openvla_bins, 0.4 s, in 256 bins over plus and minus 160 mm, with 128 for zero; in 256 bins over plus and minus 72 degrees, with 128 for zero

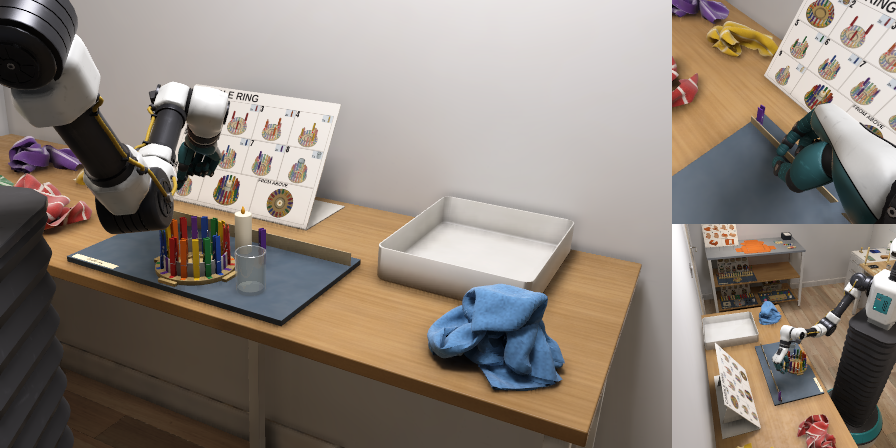R -324 -85 1470, -41 86 30, 6 -30 95, 0, tips 16 39 122, 17 55 123, 6 44 71, -10 40 63, -21 40 57. Base. Camera 586, 3 -93 -36

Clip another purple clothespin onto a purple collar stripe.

105 115 176 125 138 124 24 128 128 128 128 128 128 128 128 129 128 128 129 128 128 128 128 128 128
